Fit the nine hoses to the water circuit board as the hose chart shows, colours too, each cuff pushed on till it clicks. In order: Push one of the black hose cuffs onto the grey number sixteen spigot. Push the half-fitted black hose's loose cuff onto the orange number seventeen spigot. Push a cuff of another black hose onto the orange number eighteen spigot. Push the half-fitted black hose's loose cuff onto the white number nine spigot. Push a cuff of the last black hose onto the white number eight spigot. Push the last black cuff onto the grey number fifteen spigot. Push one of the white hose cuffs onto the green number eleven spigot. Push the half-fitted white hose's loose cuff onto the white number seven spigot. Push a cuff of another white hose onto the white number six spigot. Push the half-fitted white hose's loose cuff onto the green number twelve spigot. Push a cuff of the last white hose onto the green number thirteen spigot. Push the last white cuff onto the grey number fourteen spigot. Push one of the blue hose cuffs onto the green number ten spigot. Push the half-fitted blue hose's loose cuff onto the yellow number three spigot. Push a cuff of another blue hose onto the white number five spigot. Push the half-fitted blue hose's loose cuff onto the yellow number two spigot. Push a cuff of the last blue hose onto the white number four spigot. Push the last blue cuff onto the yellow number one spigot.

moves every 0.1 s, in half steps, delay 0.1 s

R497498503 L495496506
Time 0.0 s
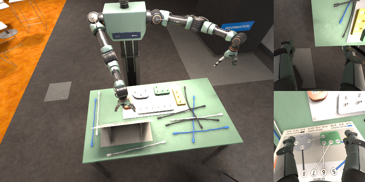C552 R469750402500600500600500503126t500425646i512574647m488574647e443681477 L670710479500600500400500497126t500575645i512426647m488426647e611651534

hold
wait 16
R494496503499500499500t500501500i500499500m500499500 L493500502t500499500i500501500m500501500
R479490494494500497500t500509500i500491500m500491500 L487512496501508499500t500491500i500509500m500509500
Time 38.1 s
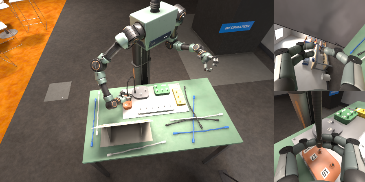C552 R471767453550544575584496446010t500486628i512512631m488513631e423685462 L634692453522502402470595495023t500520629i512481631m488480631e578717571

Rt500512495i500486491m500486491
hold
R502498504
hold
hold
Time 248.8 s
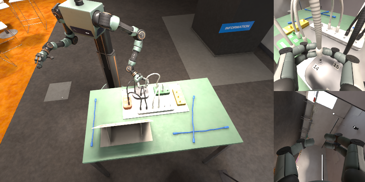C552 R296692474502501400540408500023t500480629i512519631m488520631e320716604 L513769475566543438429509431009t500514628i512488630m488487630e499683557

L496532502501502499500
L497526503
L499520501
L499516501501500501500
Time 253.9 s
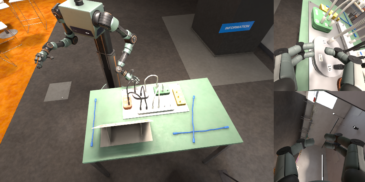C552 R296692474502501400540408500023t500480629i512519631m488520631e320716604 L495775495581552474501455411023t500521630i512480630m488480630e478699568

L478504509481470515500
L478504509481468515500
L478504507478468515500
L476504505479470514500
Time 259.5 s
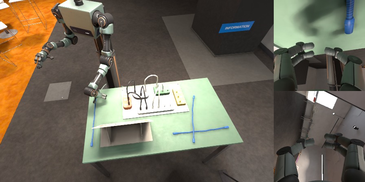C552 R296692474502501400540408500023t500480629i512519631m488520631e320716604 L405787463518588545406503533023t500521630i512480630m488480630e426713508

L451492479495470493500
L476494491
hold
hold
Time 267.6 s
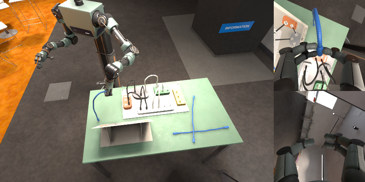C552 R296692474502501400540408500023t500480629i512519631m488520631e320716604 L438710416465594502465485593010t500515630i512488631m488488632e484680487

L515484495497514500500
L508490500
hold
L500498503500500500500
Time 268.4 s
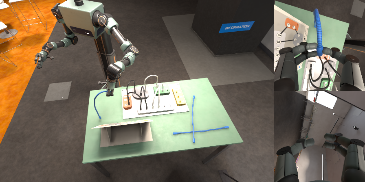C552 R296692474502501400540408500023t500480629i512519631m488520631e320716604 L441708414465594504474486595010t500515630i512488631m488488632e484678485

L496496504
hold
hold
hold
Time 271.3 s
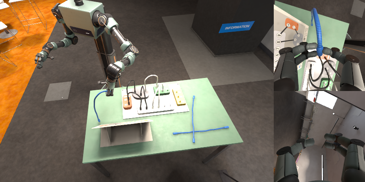C552 R297692474502501400540408500023t500480629i512519631m488520631e321716604 L441708415465594504474486595010t500515630i512488631m488488632e485678485

B483526499
L507498504 B480531498
B477536497
B475540497
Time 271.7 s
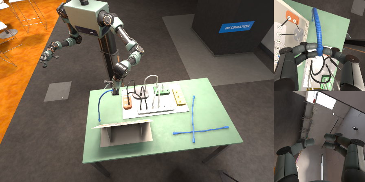C552 R309692476501501400540408500023t500480629i512519631m488520631e333716606 L453707416465594504474486596010t500515630i512488631m488488632e496678486

B473544497
B469550497
B467552497
B465555497
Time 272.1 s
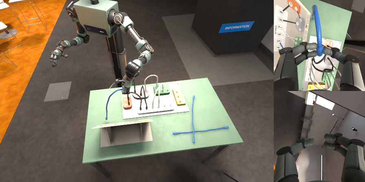C552 R328692479500501400540408499023t500480629i512519631m488520631e354716609 L472707418465594505475486596010t500515630i512488631m488488632e516678488

B463558496
B462561496
B460564496
B460564496
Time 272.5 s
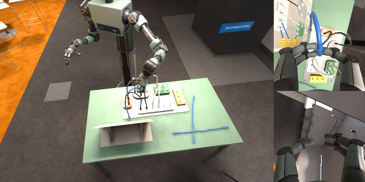C552 R356692483499501400540408499023t500480629i512519631m488520631e382716613 L499707421465594505476486596010t500515630i512488631m488488632e543678490

B459565496
B459565496
B458566496
B459565495
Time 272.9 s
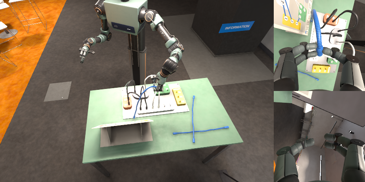C552 R386692487498501400540408498023t500480629i512519631m488520631e414716616 L528708423465594505477486596010t500515630i512488631m488488632e573678492

B460564496
B460565496
B461562496
B463558496
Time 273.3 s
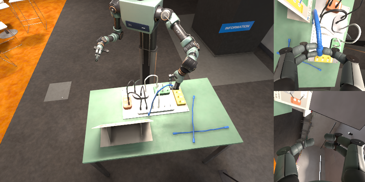C552 R416692491497501400540408498023t500480629i512519631m488520631e446716620 L558708425465594506478486597010t500515630i512488631m488488632e604678493

B465555496
B467552497
B470548497
B472545497
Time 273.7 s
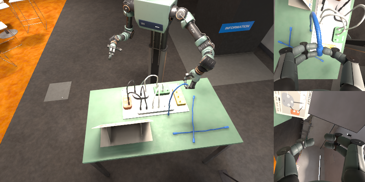C552 R443692494496501400540408497023t500480629i512519631m488520631e473716623 L584708427465594506479486597010t500515630i512488631m488488632e630678494

B474541497
B476537498
B480531498
B484526498
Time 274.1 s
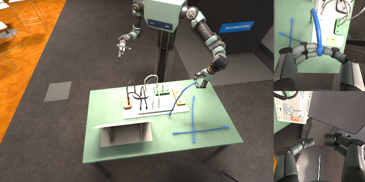C552 R462692496495501400540408497023t500480629i512519631m488520631e494716624 L603708427465594506480486597010t500515630i512488631m488488632e649678495

B487520499
B490515499
B494509499
hold
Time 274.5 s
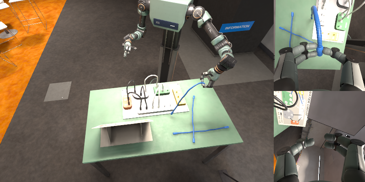C552 R472692497495501400540408497023t500480629i512519631m488520631e504716625 L612708428465594507480486597010t500515630i512488631m488488632e659678495

hold
hold
hold
hold
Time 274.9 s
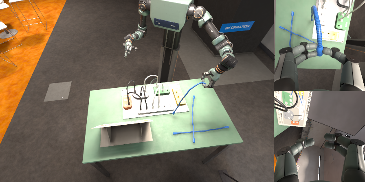C552 R473692497495501400540408497023t500480629i512519631m488520631e505716625 L613708428465594507480486597010t500515630i512488631m488488632e660678495

hold
hold
hold
hold
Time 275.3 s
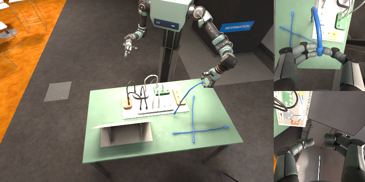C552 R473692497495501400540408497023t500480629i512519631m488520631e506716625 L613708428465594506480486597010t500515630i512488631m488488632e661678495

hold
hold
hold
hold
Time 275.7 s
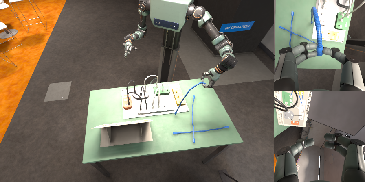C552 R473692497495501400540408497023t500480629i512519631m488520631e506716625 L613708428465594507480486597010t500515630i512488631m488488632e661678495

hold
hold
hold
hold
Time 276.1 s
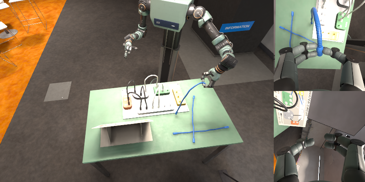C552 R473692497495501400540408497023t500480629i512519631m488520631e506716625 L613708428465594507480486597010t500515630i512488631m488488632e661678495

hold
hold
hold
hold
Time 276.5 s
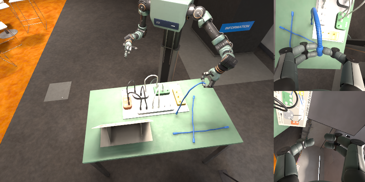C552 R473692497495501400540408497023t500480629i512519631m488520631e506716625 L613708428465594507480486597010t500515630i512488631m488488632e661678495

hold
hold
hold
hold
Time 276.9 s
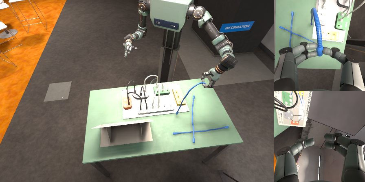C552 R473692497495501400540408497023t500480629i512519631m488520631e506716625 L613708428465594507480486597010t500515630i512488631m488488632e661678495

hold
hold
hold
hold
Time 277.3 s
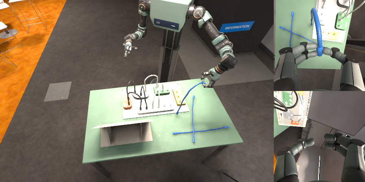C552 R473692497495501400540408497023t500480629i512519631m488520631e506716625 L613708428465594507480486597010t500515630i512488631m488488632e661678495

L494498497500494506500
L488500489501488514500
L481502482501484520500
L478504480501480523500
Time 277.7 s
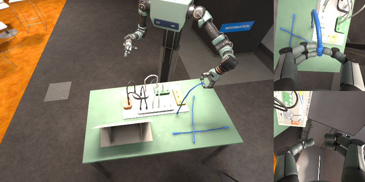C552 R473692497495501400540408497023t500480629i512519631m488520631e506716625 L611708426459591505476484596010t500515630i512488631m488488632e661678495

L474506478500478527500
L471510479497476530500
L465514482494478533500
L461518489493482534500t500486491i500510494m500513492
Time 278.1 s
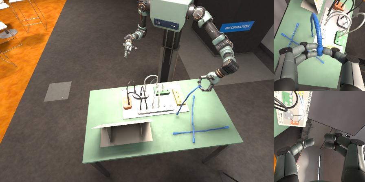C552 R473692497495501400540408497023t500480629i512519631m488520631e506716625 L605710421443582497465479591010t500515630i512488631m488488632e662678497

L453526500492486539500t500487492m500513493
L448534515489494539500t500485491i500511494m500514492
L444546540487500537500t500487492i500510495m500513493
L446552564487506532500i500509495m500512493
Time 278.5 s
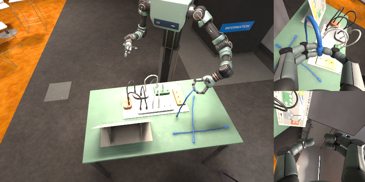C552 R473692497495501400540408497023t500480629i512519631m488520631e506716625 L595716421424564488465475590010t500515630i512488631m488488632e665682503

L452556584487510526500t500486491i500510494m500513492
L457556594488512522500t500487492m500513493
L463556596488514519500i500509495m500512494
L464554592489514515500
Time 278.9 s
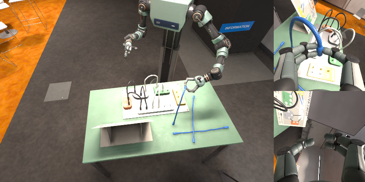C552 R473692497495501400540408497023t500480629i512519631m488520631e506716625 L585727438413548489475477594010t500515630i512488631m488488632e670688514

L463560591488508510500
L460564588485502508500
L461568584483492504500
L459574582483484501500
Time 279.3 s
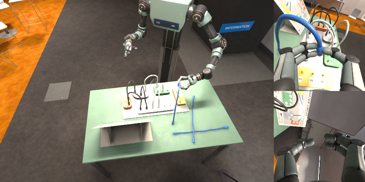C552 R473692497495501400540408497023t500480629i512519631m488520631e506716625 L578740456410541488481485597010t500515630i512488631m488488632e669695527

L456580577482478499500
L456580565482478499500i500510495m500513493
L457578553483480498500i500509495m500512493
L462572541486484498500
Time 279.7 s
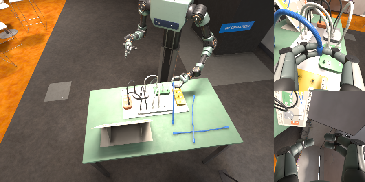C552 R473692498495501400540408497023t500480629i512519631m488520631e506716625 L569757470413538470466497594010t500515630i512488631m488488632e661706549

L471560528489488498500t500486491i500510494m500513492
L480546519491492498500t500487492i500510495m500513493
L491524510i500509495m500512493
L496506504499498499500
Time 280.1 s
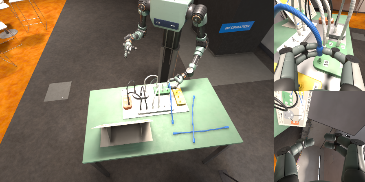C552 R473692497495501400540408497023t500480629i512519631m488520631e506716625 L563768475416537460459504591010t500515630i512488631m488488632e648712560

L501498501
hold
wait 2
L501498501
L503498500
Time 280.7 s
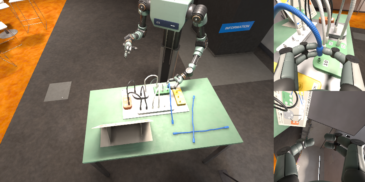C552 R473692497495501400540408497023t500480629i512519631m488520631e506716625 L563769475416537460458505591010t500515630i512488631m488488632e647712561

hold
hold
hold
L501512501
L501522501499500499500
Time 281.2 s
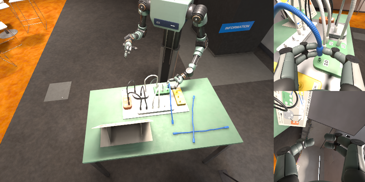C552 R473692497495501400540408497023t500480629i512519631m488520631e506716625 L564769475416537460459505591010t500515630i512488631m488488632e647712561

L500526500
L500522500
L501518501
L500514503
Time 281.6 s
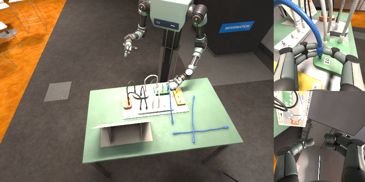C552 R473692497495501400540408497023t500480629i512519631m488520631e506716625 L564774474416537460459505591010t500515630i512488631m488488632e645713560

L500514503501502499500
L501512501
L501514501
L501516501
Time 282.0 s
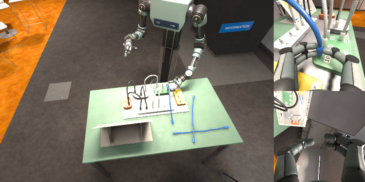C552 R473692498495501400540408497023t500480629i512519631m488520631e506716625 L564777474416538461459505591010t500515630i512488631m488488632e643714559

L501520501t500486491i500510494m500513492
L501522501t500484490i500512494m500514492
L504524501t500483489i500513493m500516491
L504528501
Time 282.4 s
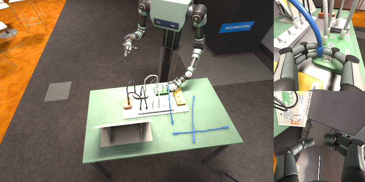C552 R473692498495501400540408497023t500480629i512519631m488520631e506716625 L564779474416538461460505591010t500515630i512488631m488488631e642714558

hold
hold
L504512501
L504504501
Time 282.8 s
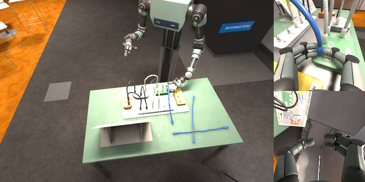C552 R473692498495501400540408497023t500480629i512519631m488520631e506716625 L563780475416537461460505591010t500515630i512488630m488488631e641715557

L504500501
L504496501
hold
L501496501
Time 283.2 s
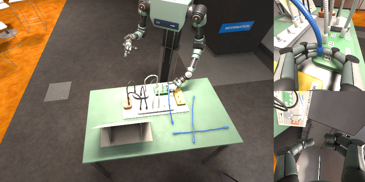C552 R473692497495501400540408497023t500480629i512519631m488520631e506717625 L564780475416538461460505591009t500515630i512488630m488488632e642714558

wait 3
Lt500488492i500508495m500510493
Lt500498497i500499498m500500496
Lt500505500i500493500m500493498
Lt500506500i500492500m500492499
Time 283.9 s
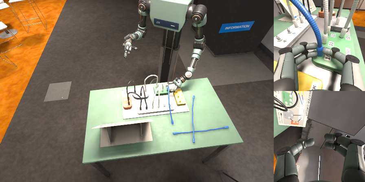C552 R473692497495501400540408497023t500480629i512519631m488520631e506716625 L564780475416538461459505591011t500516630i512487630m488488631e641714558

Lt500506501i500493501m500492501
Lt500503500i500497501m500496501
Lt500501499m500499500
Lt500499499
hold
L503498503
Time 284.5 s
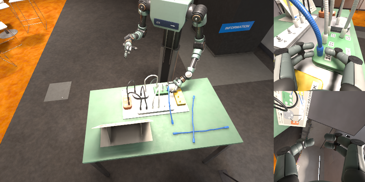C552 R473692497495501400540408497023t500480629i512519631m488520631e506716625 L564780474416538461459505591023t500521629i512480631m488480631e642714558

L513494507
L526488513
L540482518497500500500
L546478518496504499500
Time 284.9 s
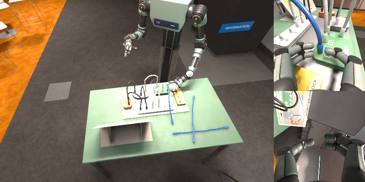C552 R473692497495501400540408497023t500480629i512519631m488520631e506716625 L567779476416538461459505591023t500520629i512480631m488480630e644713559

L536478506490514496500
L518480489486526492500
L509486478481530491500
L507488474480534489500
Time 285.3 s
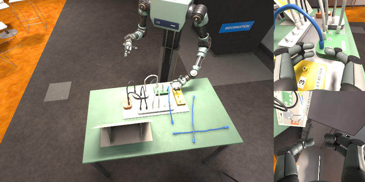C552 R473692498495501400540408497023t500480629i512519631m488520631e506716625 L573775476414539468471514595023t500520629i512480631m488480630e652710557

L512490475481532491500
L516488477480534489500
L523490481480534489500
L528490482480532492500
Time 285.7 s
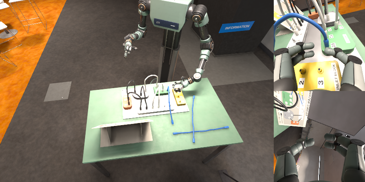C552 R473692497495501400540408497023t500480629i512519631m488520631e506716625 L576773471411541483495529596023t500520629i512480631m488480630e654709547

L529490483481530494500
L526490486484526496500
L522490491486520498500
L518494495489514500500
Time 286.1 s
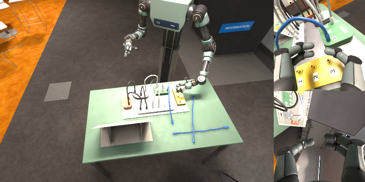C552 R473692497495501400540408497023t500480629i512519631m488520631e506716625 L581771468410543496515540590023t500520629i512480631m488480630e656707538

L510494498494508500500
hold
hold
hold
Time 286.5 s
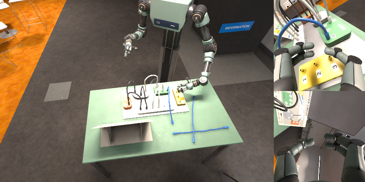C552 R473692497495501400540408497023t500480629i512519631m488520631e506716625 L583771467410543498519543588023t500520629i512480631m488480630e656707535

hold
hold
L499500501
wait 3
B503501500
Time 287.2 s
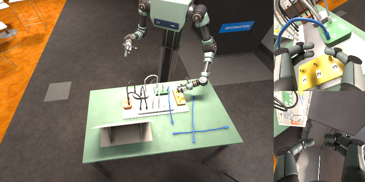C552 R473692497495501400540408497023t500480629i512519631m488520631e506716625 L583771467410543498519543588023t500520629i512480631m488480630e656707535

L500498503 B512502502
B525505504
B539508505
B551510507
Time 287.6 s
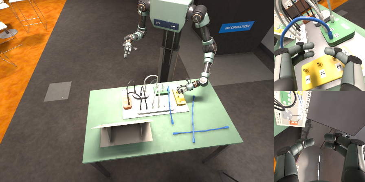C552 R472691493495500400540408498023t500480629i512519631m488520631e504716621 L582770463410543497518544588023t500520629i512480631m488480630e655707531

B559512508
B565513509
B566514509
B563513509
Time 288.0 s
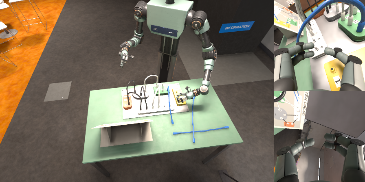C552 R466692464498501400540408498023t500480629i512519631m488520631e497716597 L577771437410543496517543589023t500520629i512480631m488480630e649707510

L502496507 B559512508
B550510507
B542509506
B530506504
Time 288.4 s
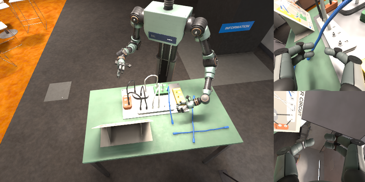C552 R462692439500501400540408499023t500480629i512519631m488520631e489716572 L574771415410543494515543589023t500520629i512480631m488480630e644707489

B515503502
hold
hold
hold
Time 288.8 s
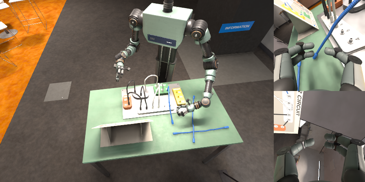C552 R462692433500501400540408499023t500480629i512519631m488520631e487716563 L573771409410543493514543589023t500520629i512480631m488480630e642707481

hold
hold
hold
hold
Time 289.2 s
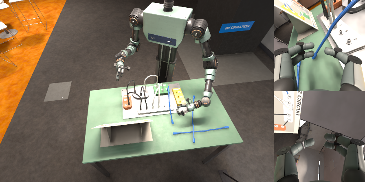C552 R462692433500501400540408499023t500480629i512519631m488520631e487716563 L573771410410543493514543589023t500520629i512480631m488480630e642707481

hold
hold
hold
L497502497497506494500t500502500i500498499m500498500
